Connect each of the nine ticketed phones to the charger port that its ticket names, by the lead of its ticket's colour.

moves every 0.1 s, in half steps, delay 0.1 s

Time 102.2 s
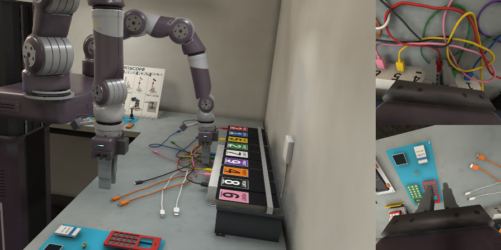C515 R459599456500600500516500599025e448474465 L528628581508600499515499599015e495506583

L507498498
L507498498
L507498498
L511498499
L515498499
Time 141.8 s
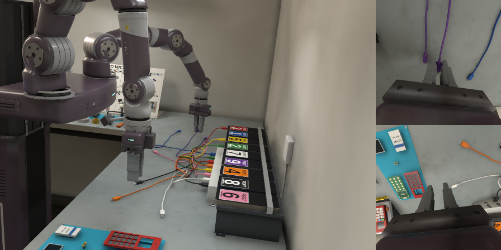C515 R474599470500600499516500599025e456475477 L522618670501600501408500540015e483511638

L493414445499526502500
L494448413499528502500
L494478388497528501500
L491496377498528499500
L492498375500530500500
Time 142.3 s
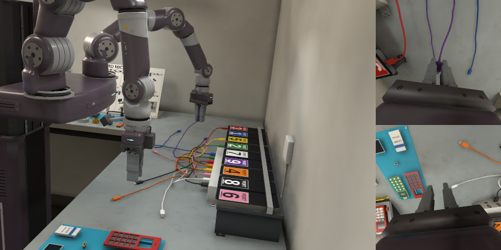C515 R474599470500600499516501599025e456475477 L521606648501600501420500561015e484494625

L490498374500530500500
L490498374497530501500
L492498375497530501500
L493498373498530499500
L493498373498530499500
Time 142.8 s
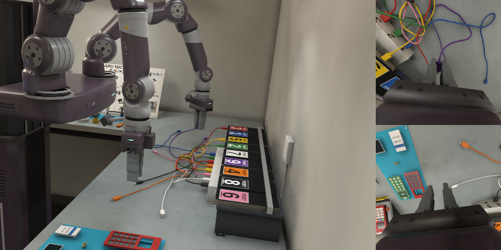C515 R474599470500600499516500599025e456475477 L520606616501600501439500579015e487487606

L490500374498530499500
L490500374497528501500
L492498375498528499500
L492498375498530499500
L492500375498530499500
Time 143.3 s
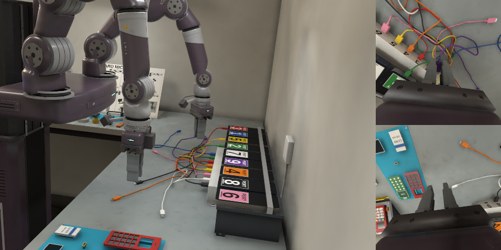C515 R474599470500600500516500599025e456475477 L519606584501600501462500592015e487486585

L492500375499530502500
L491498372497530501500
L491498372498530499500
L492498375498530499500
L492498375498530499500
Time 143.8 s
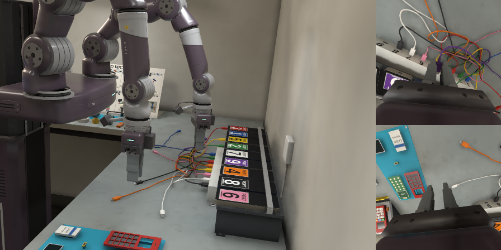C515 R474599470500600500516500599025e456475477 L518606552501600501487499599015e485488564

L492498375498530499500
L492498375498530499500
L493506379497528501500
L493534403497522501500
L494566432496516499500
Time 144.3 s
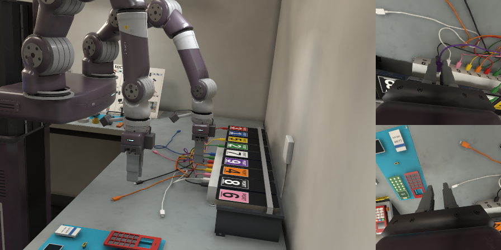C515 R474599469500600500516500599025e456475477 L517607524501600501510499599015e481493550

L497584465
L499582485
L503564492
L503540492
L502518494
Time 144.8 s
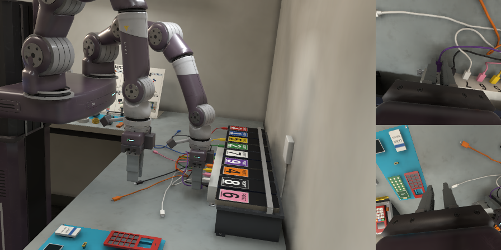C515 R474599469500600500516500599025e456475477 L517626517501600500515500599015e483512542

hold
hold
hold
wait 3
L499498504
hold
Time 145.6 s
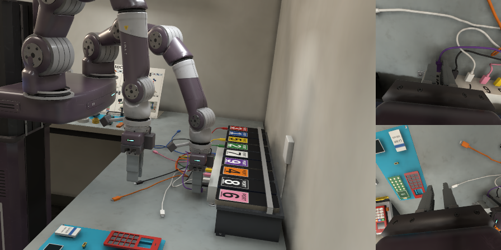C515 R474599469500600500516500599025e456475477 L517627516501600499515500599015e484513542

hold
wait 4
L503498503
L506498502
L508498501
L508498501
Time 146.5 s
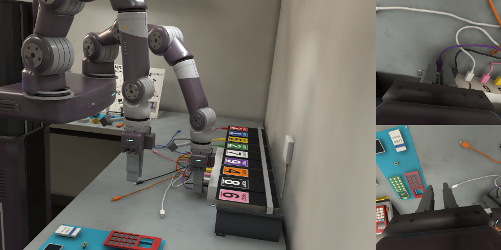C515 R474599469500600500516500599025e456475477 L518627516501600499515500599015e484514542

L508498501
L506500500
L509498499
L509498499
L513498498
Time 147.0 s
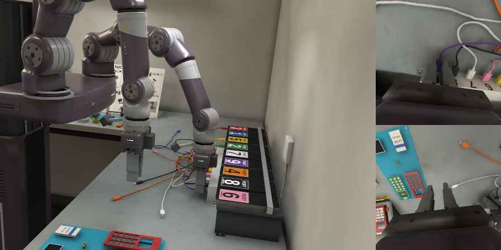C515 R474599469500600500516500599025e456475477 L520627516501600500515500599015e485515542

L515498499
hold
hold
L511498499
hold
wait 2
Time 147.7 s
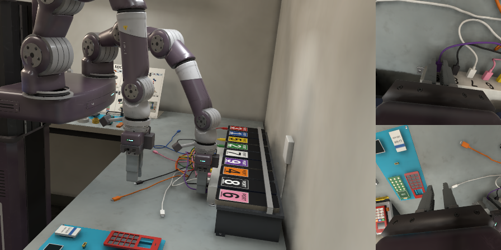C515 R474599469500600500516500599025e456475477 L521627516500600500515500599015e485516543

L515498499
L522498499
L520498498
L517498499499500496500
L511498499
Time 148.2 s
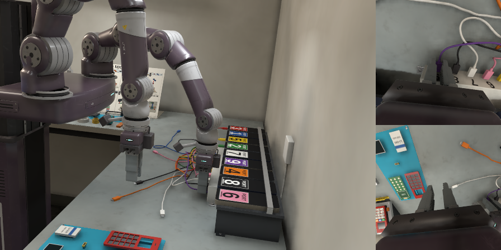C515 R473599469500600500516500599025e456475477 L522627516499600500516500599015e486517543

L502498501
L499498502
L495498502
hold
hold
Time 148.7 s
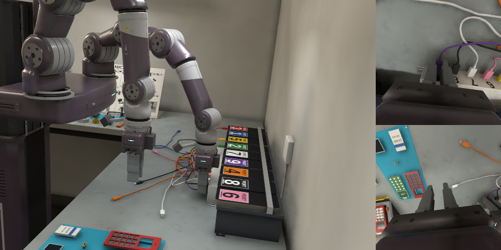C515 R474599469500600500516500599025e456475477 L522627516501600500516500599015e485516542

hold
L495498502500500500510
hold
hold
L499498502
L497486501
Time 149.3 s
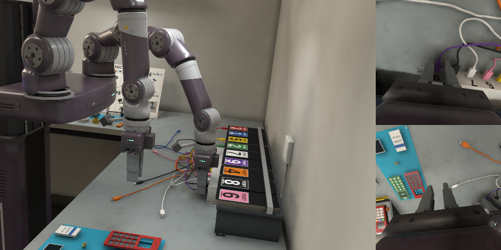C515 R474599469500600500516500599025e456475477 L521627516501600500516500599025e485515542

L495464502
L488434504
L484408505
L485406526500494500500
L494426566500484500500
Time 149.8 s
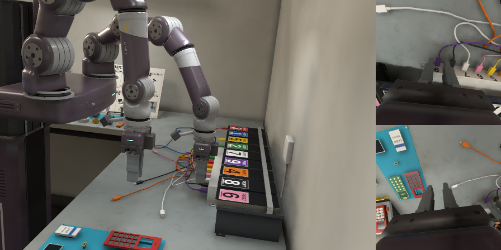C515 R474599469500600500516500599025e456475477 L519612517502600499515500599025e481499545

L504458601501476503500
L510482620501470503500
L512496627502466501500
L511498628502466501500
L511498628502466501500
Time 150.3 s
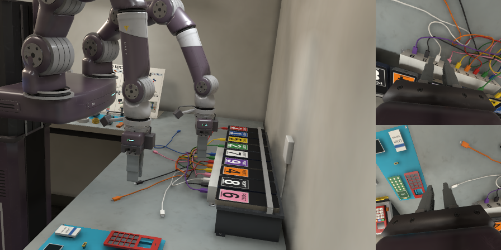C515 R474599470500600500516500599025e456475477 L520605543502600500491500600025e484489562

L513498629502466501500
L513500629502466501500
L512500631500466500500
L510500630500466500500
L510500630502466501500
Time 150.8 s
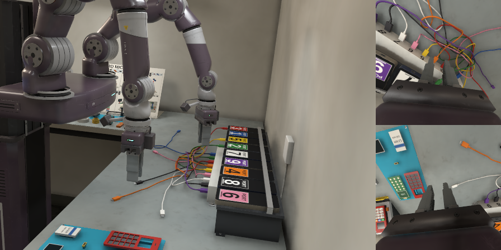C515 R474599470500600500516500599025e456475477 L523605572501600499465501594025e487487578

L511500628502466501500
L511498628502468501500
L511498628502468501500
L511500628503466499500
L511500628503466499500
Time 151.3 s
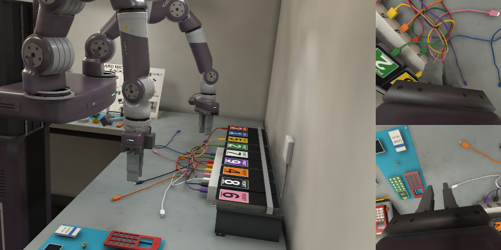C515 R474599470500600500516500599025e456475477 L525605605500600499440501580025e488488599

L511498628502466501500
L512498627502466501500
L512500627502466501500
L512500627502466501500
L510502626502466501500
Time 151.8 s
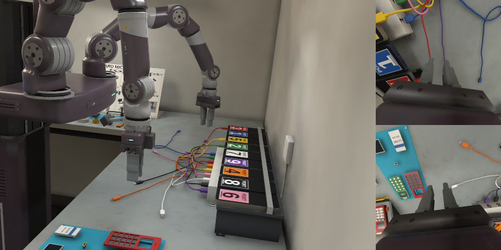C515 R474599470500600500516500599025e456475477 L529605640500600500417500555025e487497622

L507522604503466499500
L503552565503468499500
L501564528501472498500
L499552508501480498500
L499530502503488499500
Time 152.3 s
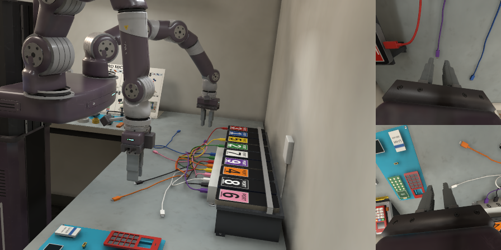C515 R474599470500600500516500599025e456475477 L530615658500600499405500531025e487511631

L498512499
hold
L498498499500500500500
hold
hold
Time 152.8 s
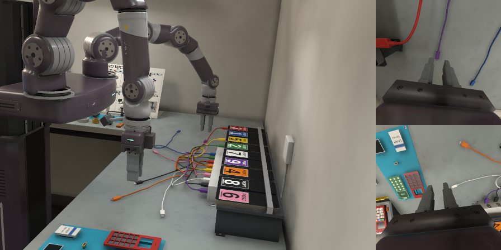C515 R474599470500600500516500599025e456475477 L530618659500600500404500528025e488513631

hold
hold
hold
L497496497
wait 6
L498520493
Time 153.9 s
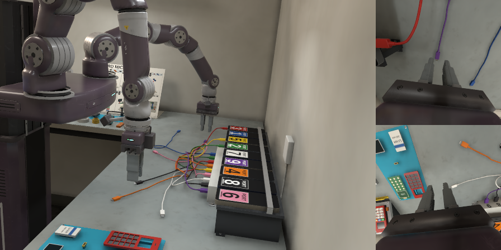C515 R474599470500600500516500599025e456475477 L530618658500600500404500528025e488512631

L499542489
L499556491
L499556496
L499542497
L499522497
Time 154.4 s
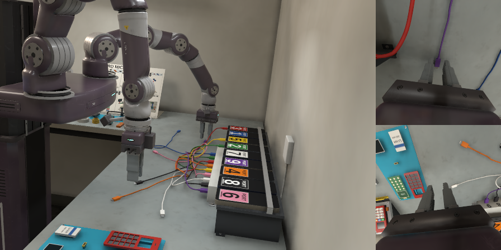C515 R474599470500600500516500599025e456475477 L530630657499600500404499528025e489523631

hold
L497500497
hold
hold
L496500499500500500475
hold
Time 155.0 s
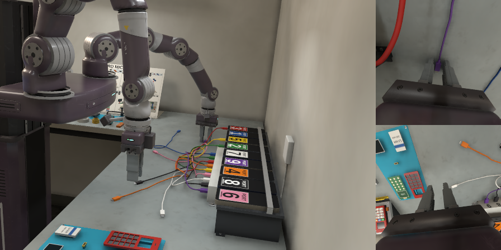C515 R474599470500600500516500599025e456475477 L530632657500600500404500528025e489524631

hold
hold
L501488498
L501468498500504500500
L498440499500508500500
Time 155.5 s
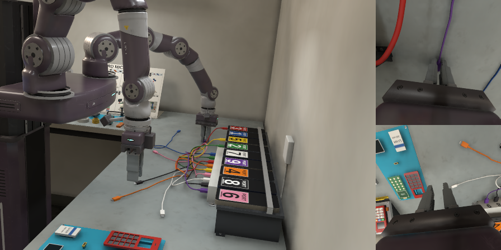C515 R474599470500600500516500599025e456475477 L530629657500600500404500529012e489522630

L498410499500512500500
L497394490500518500500
L496392475500522500500
L493418447500528500500
L492456413499534502500
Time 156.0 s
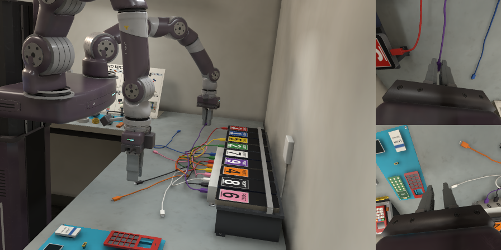C515 R474599470500600499516500599025e456475477 L530608654501600501409500542012e487504628

L490486387499536502500
L491498378499538502500
L489498378498538499500
L488498380498538499500
L488498380498538499500
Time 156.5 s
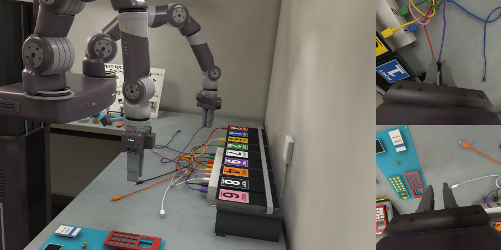C515 R474599470500600500516500599025e456475477 L528605622501600501430500571012e488491609

L490498380500538500500
L490498380500538500500
L488500380497538501500
L489500378497538501500
L491498378498538499500
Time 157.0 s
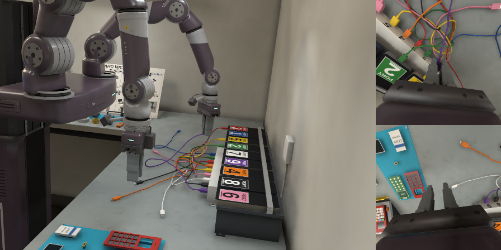C515 R474599470500600500516500599025e456475477 L526605592500600501458499591012e489488590

L490498380498538499500
L488498380498536499500
L488498380498538499500
L488498380498538499500
L490500380498538499500
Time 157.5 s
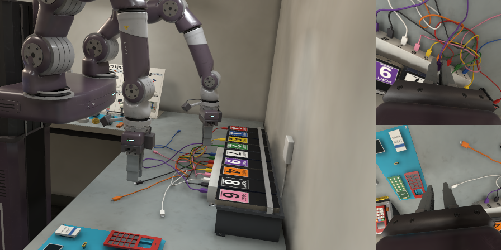C515 R474599470500600500516500599025e456475477 L525605561501600501490499599012e487489571

L490500380498538499500
L497506398498532499500
L509518423498524499500
L521524452498514499500
L527520477
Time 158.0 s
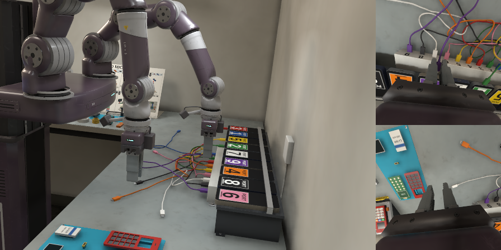C515 R474599469500600500516500599025e456475477 L526608538501600500514499599012e486496557

L523512493
hold
hold
hold
hold
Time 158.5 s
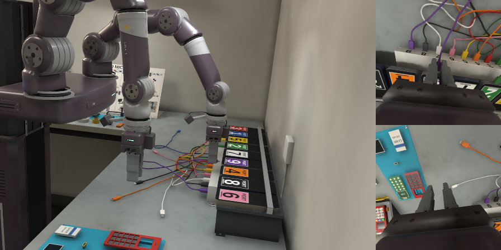C515 R474599469500600500516500599025e456475477 L529610537502600500515500599012e488499557

hold
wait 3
L499500504
hold
hold
hold
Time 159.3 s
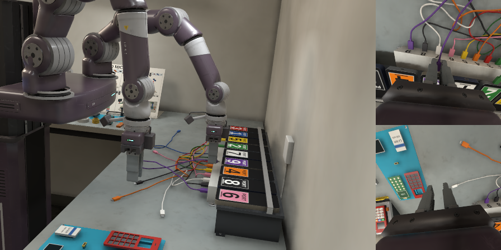C515 R474599469500600500516500599025e456475477 L529610538502600500515500599012e488499557

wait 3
L503498499
L505498498
L507498498
L508498501
L508498501
L508498501
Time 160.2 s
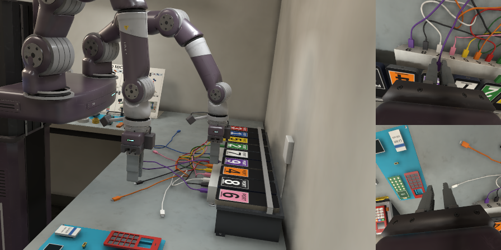C515 R474599469500600500516500599025e456475477 L531610537501600500515500599012e488500557

L509498499
L513498498
L516498497
L518498498
L518498498
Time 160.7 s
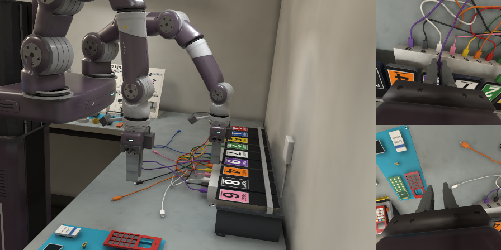C515 R473599470500600500516500599025e456475477 L532610537500600500515500599012e489502557

hold
R502500501
hold
hold
L522498497
L527498496
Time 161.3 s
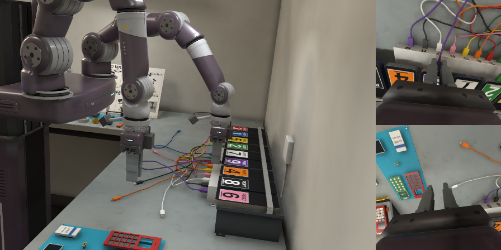C515 R473599469500600500516500599025e456475477 L532610537500600500515500599012e490502557

L527498496
L522498497
L513498498
L504498499
L500498500
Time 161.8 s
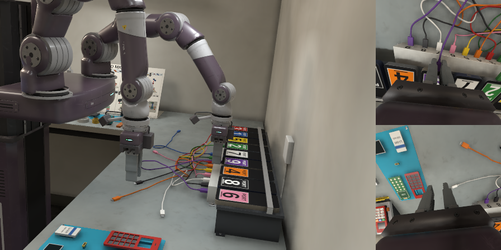C515 R473599469500600500516500599025e456475477 L533610537500600500515500599012e490502557

L497498501
L496496501
hold
hold
L497496501500500500510
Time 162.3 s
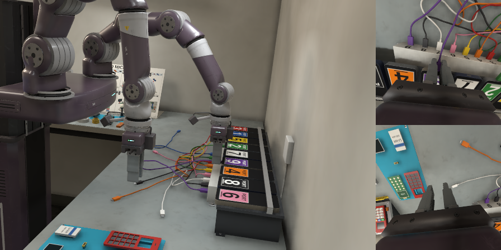C515 R474599469500600500516500599025e456475477 L533610537501600500515500599012e489501557

hold
hold
hold
L497498503
L487484508
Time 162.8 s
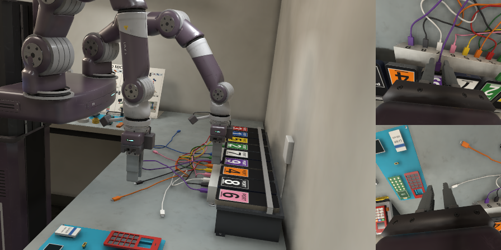C515 R474599469500600500516500599025e456475477 L532610537501600500515500599022e489501557

L474470521500496500500
L470470555500486500500
L470482593500478500503
L474494618499474502500
L476498625499472502500
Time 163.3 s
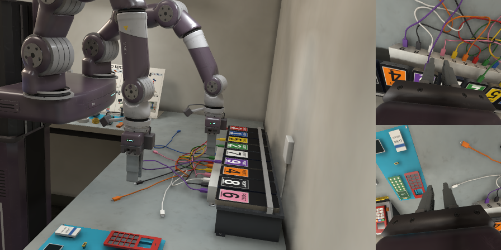C515 R474599469500600500516500599025e456475477 L526605550502600500504500600025e486490567

L476500627501470503500
L476500625502470501500
L476500627502470501500
L474498626502470501500
L476498627501470503500
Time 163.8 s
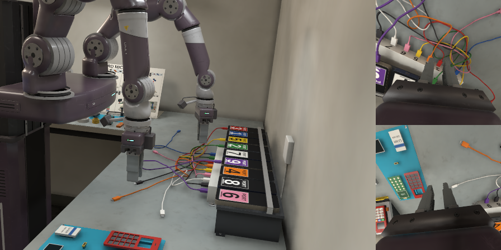C515 R474599469500600500516500599025e456475477 L520605582501600499478501598025e486486586

L476500627502470501500
L476500627502470501500
L474500626502470501500
L474498624502470501500
L476498627502470501500
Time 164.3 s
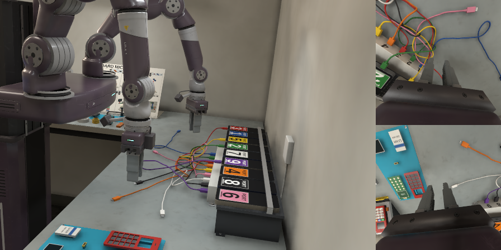C515 R474599470500600500516500599025e456475477 L513605614500600499453501588025e482485608

L476498627502470501500
L476500627502470501500
L474500624502470501500
L476498625502470501500
L474498624502470501500
